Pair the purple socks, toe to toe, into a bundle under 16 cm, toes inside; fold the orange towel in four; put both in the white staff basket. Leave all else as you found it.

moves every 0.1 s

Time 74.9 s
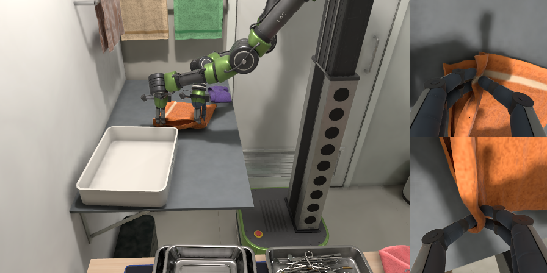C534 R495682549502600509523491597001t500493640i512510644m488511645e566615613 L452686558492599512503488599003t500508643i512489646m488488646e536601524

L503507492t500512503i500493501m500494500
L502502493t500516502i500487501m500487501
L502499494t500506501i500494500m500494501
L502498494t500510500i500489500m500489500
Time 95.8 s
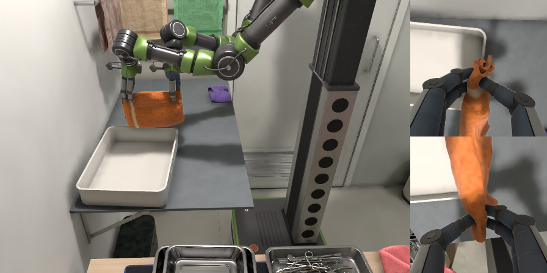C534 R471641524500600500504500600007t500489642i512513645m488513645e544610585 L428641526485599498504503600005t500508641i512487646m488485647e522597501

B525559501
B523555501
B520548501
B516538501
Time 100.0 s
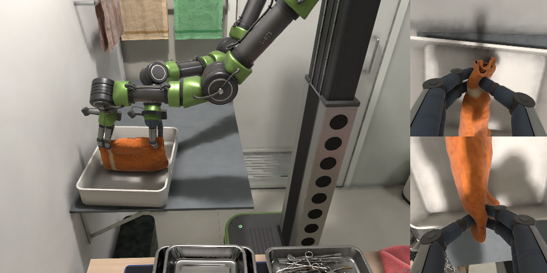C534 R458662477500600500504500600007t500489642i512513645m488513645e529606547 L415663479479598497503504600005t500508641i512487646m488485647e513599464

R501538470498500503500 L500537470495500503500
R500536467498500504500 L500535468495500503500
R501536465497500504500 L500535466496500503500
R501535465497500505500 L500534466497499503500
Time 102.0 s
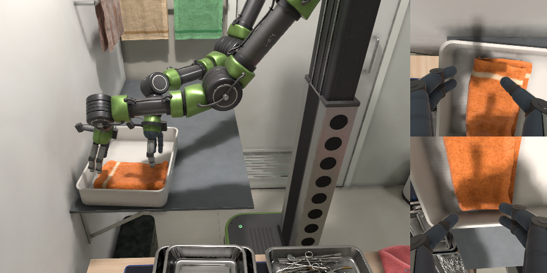C534 R459664466498600496506504600070t500456646i512543647m488543647e526603540 L415663457474596494503507600069t500543645i512458646m488458647e514600456

R525471569504500498500t500474500i500526500m500525500 L524456492
R529479574t500476501i500523501m500523501 L536465487
R532486576t500485500i500515500m500515500 L546476483501500499500
R534490576502500499500t500491499i500510499m500510499 L552484481501500498500
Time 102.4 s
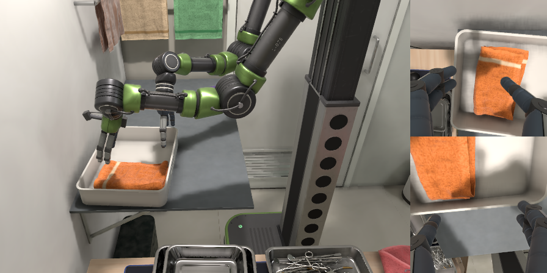C534 R467657487499600498506502600121t500430646i512568647m488568647e539613555 L424653453474596494503507600069t500544645i512458646m488457647e523606455

R534492577 L554490480501500497500
R533494577 L554493480501500497500
R532496577502500499500i500501500m500501500 L549495482501500497500
R532498577 L542497485
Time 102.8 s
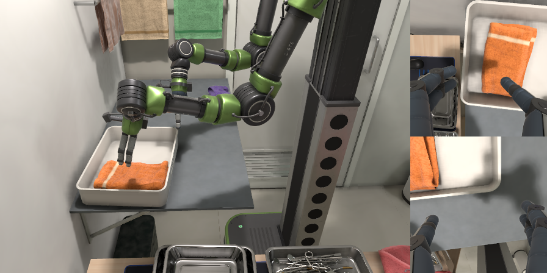C534 R479655516499600500506500600126t500426645i512573646m488573646e554618569 L444650446477597496504505600069t500544645i512458646m488457647e536612455

R531500578503501498500 L529498490501500498500
R531501578503501498500 L517499494
R530502578504501498500 L507499498500500499500
R530502578504501498500
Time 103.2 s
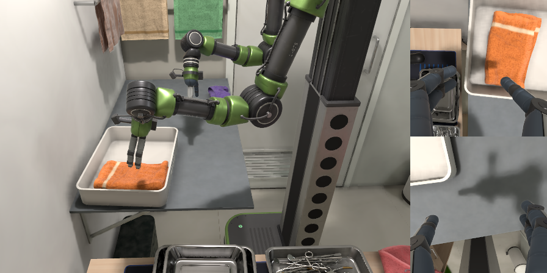C534 R488654539501600502507498600126t500426645i512573646m488573647e570618576 L450649443478597496504505600069t500544645i512458646m488457647e541614455

R529503578505501498500
R529503578505502497500
R529504577506503497500
R528504577508503496500
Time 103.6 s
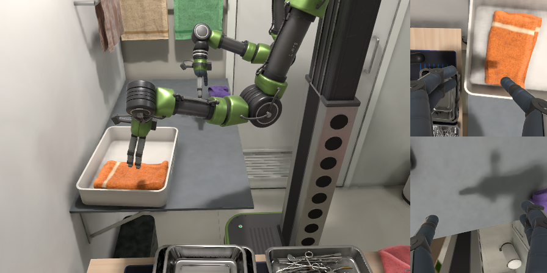C534 R498655568504600508510492599126t500426645i512573647m488573647e581617574 L450650444478598496504505600069t500544645i512458646m488457647e541614455

R528506577510504497500
R527506578513505499500
R526508578515506499500
R526509578517506499500
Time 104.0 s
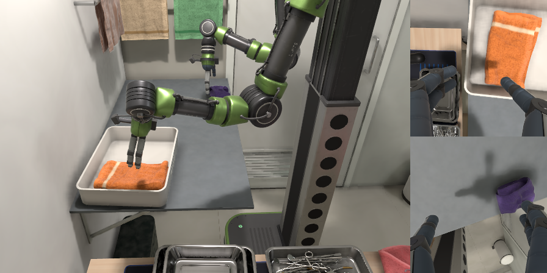C534 R507657594506598521515478596126t500426645i512573647m488573647e584616568 L450650444478598496504505600069t500544645i512458646m488457647e541614455

R527513577517502499500
R528517575516496499500
R527523568511488500500
R524527558506482502500
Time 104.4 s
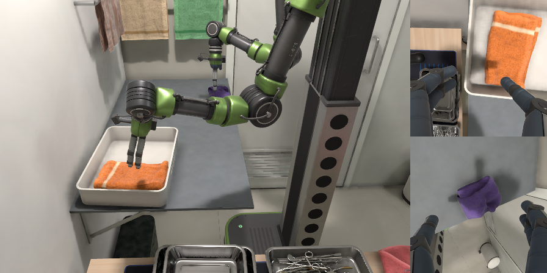C534 R516663619505593536510464593126t500426645i512573647m488573647e582616562 L450650444478598496504505600069t500544645i512458646m488457647e541614455

R518524541503482503500
R512518525501486502500
R506510512
hold
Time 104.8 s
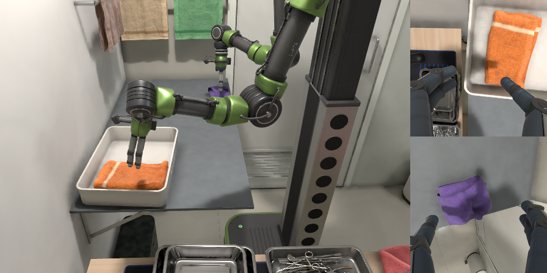C534 R519668627497593537497463593126t500426645i512573647m488573647e579616560 L450650444478598496504505600069t500544645i512458646m488457647e541614455

hold
hold
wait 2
R500505502498498501500
R499512505496495502500
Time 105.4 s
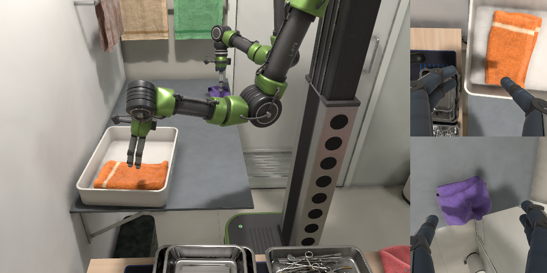C534 R519669627498593537497463593126t500426645i512573647m488573647e579617561 L450650444478598496504505600069t500544645i512458646m488457647e541614455

R498524508493492503500
R497533509490489503500
R499538507489488502500
R502538504489489501500
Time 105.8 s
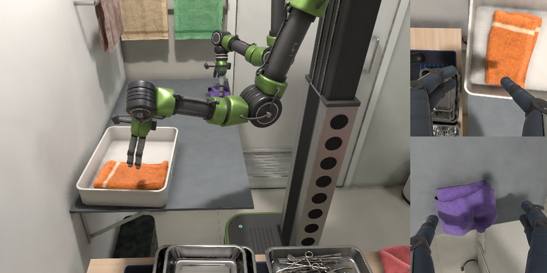C534 R518679630491596527487472595126t500426645i512573647m488573647e574618564 L450650444478598496504505600069t500544645i512458646m488457647e541614455

R504532499492492499500
R505524496494495499500
R505515495497498498500
R504508496498499499500t500505500i500496500m500496500
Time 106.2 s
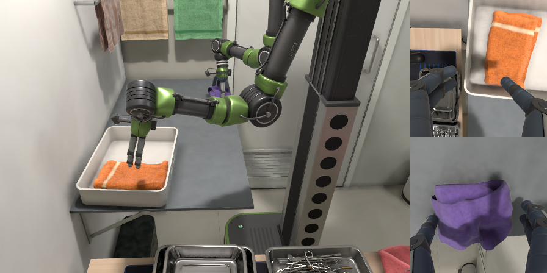C534 R519688629490598518480480596126t500426645i512573647m488573647e571618567 L450650444478598496504505600069t500544645i512458646m488457647e541614455

R503504498i500495500m500495500
R502501500t500509500i500492500m500492500
R501500502t500507500
Rt500509502i500494501m500494501
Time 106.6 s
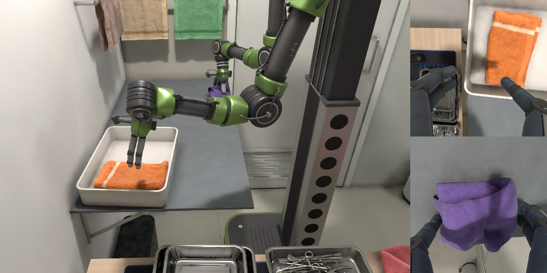C534 R519689628491598517479481596113t500435645i512565647m488565647e571618567 L450650444478598496504505600069t500544645i512458646m488457647e541614455

R500500500t500503500i500498500m500498500
R501500498t500509500i500490500m500491500
R501500499t500510499i500490499m500490499
R501499500t500511499i500490499m500490499
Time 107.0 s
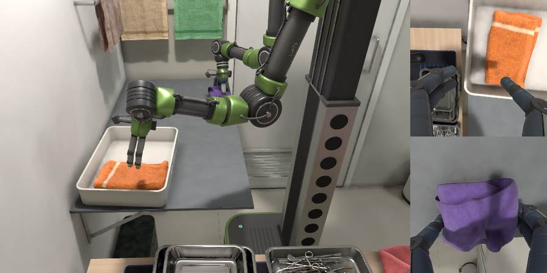C534 R519689628491598517479481596095t500444646i512556647m488556647e571618567 L450650444478598496504505600069t500544645i512458646m488457647e541614455

Rt500511500i500489500m500489500
R501499501t500512500i500487500m500488500
Rt500513500i500487500m500488500
R501500499t500512500i500488500m500488500
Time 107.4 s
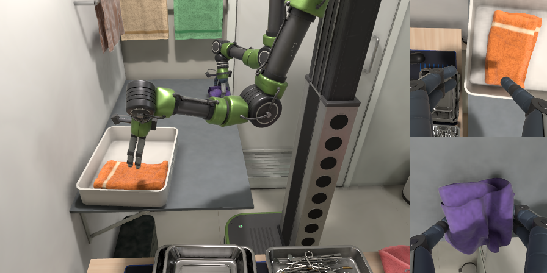C534 R519689628491598517479481596073t500455645i512544647m488545647e571618567 L450650444478598496504505600069t500544645i512458646m488457647e541614455

R501500499t500512500i500488500m500488500
R501500500t500512500i500488500m500488500
Rt500512500i500488500m500488500
R501500502t500505500i500495500m500495500
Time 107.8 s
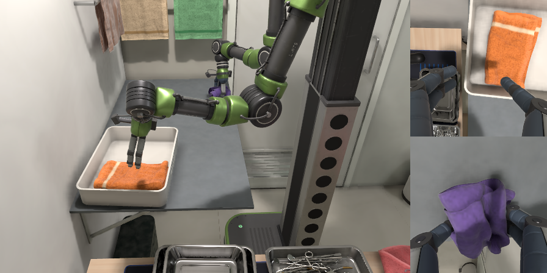C534 R519689628491598517479481596042t500470646i512529647m488530647e571618567 L450650444478598496504505600069t500544645i512458646m488457647e541614455

R501500500t500505500i500495500m500495500
Rt500506500i500495500m500495500
R501501499
Rt500506500i500494500m500494500
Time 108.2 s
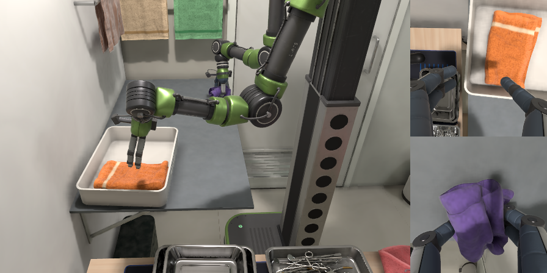C534 R519689628491598517479481596033t500475646i512525647m488525647e571618567 L450650444478598496504505600069t500544645i512458646m488457647e541614455

Rt500506500i500494500m500494500
Rt500506500i500494500m500494500
R501498500t500507499i500494499m500494499
R501493500501501500500t500507499i500493499m500494499
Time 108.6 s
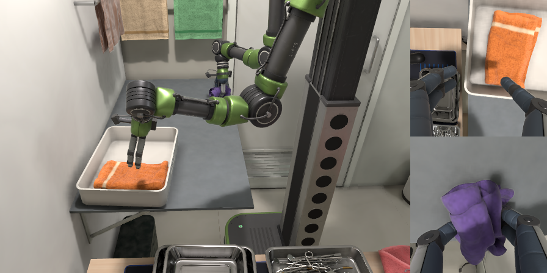C534 R519689628491598517479481596023t500480646i512520647m488520647e571618567 L450650444478598496504505600069t500544645i512458646m488457647e541614455

R501483499505502499500t500507499m500494499
R500472497510503499500t500502500i500494500m500494500
R500460493515503497500i500494500
R499454490518502496500t500501499i500493499m500494499
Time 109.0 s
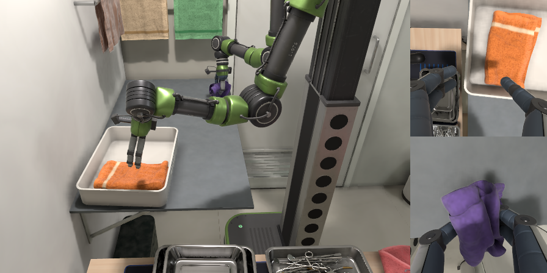C534 R519681628493596526482473594019t500481647i512517648m488517648e575617563 L450650444478598496504505600069t500544645i512458646m488457647e541614455

R498456489518501495500i500492499m500493499
R498465490515500496500i500492499m500493499
R498479493i500492499m500493499
Rt500503499i500492499m500493499
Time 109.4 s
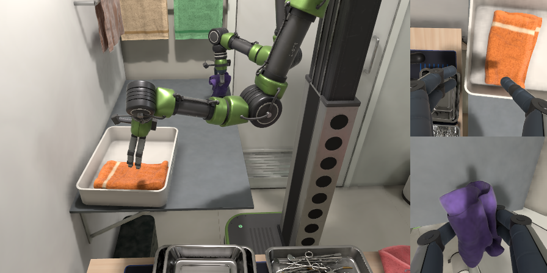C534 R519669625497591542481458589017t500479646i512513648m488514648e582616561 L450650443478598496504505600069t500544645i512458646m488457647e541614455

R500497500501500500500i500491498m500492499
Rt500503499i500496498m500492499
Rm500491499
Rt500503499m500491498
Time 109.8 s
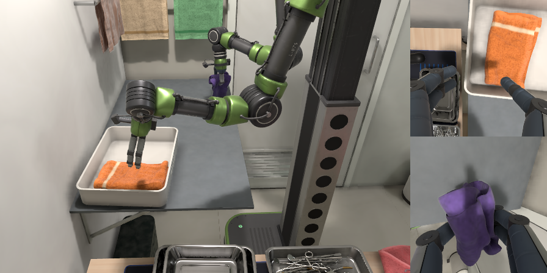C534 R518668624498590544480456588016t500477647i512511648m488510648e583616561 L450650444478598496504505600069t500544645i512458646m488457647e541614455

Rt500513495i500488495m500489494
Rt500526488i500479490m500480489
Rt500536481i500471485m500473484
Ri500473485m500473484
